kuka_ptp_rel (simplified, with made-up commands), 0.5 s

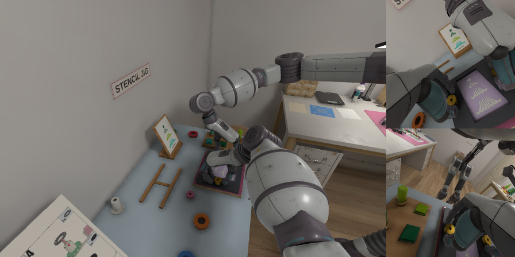R joints 94 44 -86 82 111 -99 -119, 652 -254 52, -1 0 -100, -92 39 1, 31, tips 21 32 153, 34 83 155, 9 83 154. L joints 91 24 -90 106 33 -78 78, 675 -102 51, 0 0 -100, -99 16 0, 31, tips 21 -32 153, 33 -84 154, 9 -83 154. Torso joints 486. Base. Camera 694 402 625, 13 -81 -57, -99 -16 1

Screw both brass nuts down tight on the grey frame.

R: PTP_REL {A1 -0.44, A2 0.39, A3 0.45, A4 -0.01, A5 0.42, A6 1.18, A7 1.82}
R: GRIP(7.8)
R: SET_thumb({thumb_x -0.3, thumb_y 4.5, thumb_z 0.5})
R: SET_index({index_x 0.1, index_y -8.4, index_z 0.1})
R: SET_middle({middle_x 0.0, middle_y -9.8, middle_z 1.1})
L: PTP_REL {A1 0.04, A2 0.59, A3 -0.22, A4 0.13, A5 0.33, A6 2.08, A7 -2.23}
L: GRIP(25.2)
L: SET_thumb({thumb_x 0.0, thumb_y -0.2, thumb_z 0.0})
L: SET_index({index_x -0.5, index_y 3.4, index_z 0.1})
L: SET_middle({middle_x 0.4, middle_y 7.5, middle_z 0.5})
